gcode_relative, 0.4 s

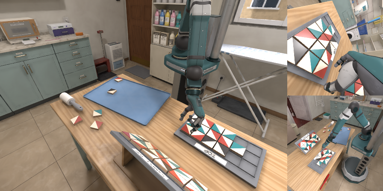R 425 375 71, 40 -17 -90, 17 98 -10, 40, tips 15 10 124, 15 85 125, 6 44 74. Base. Camera 853 616 554, -48 -66 -58, -80 60 -1

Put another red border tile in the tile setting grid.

G91 G1 X68.8 Y-66.0 Z-0.1 A1.3 B-0.5 C-11.0 S39.5
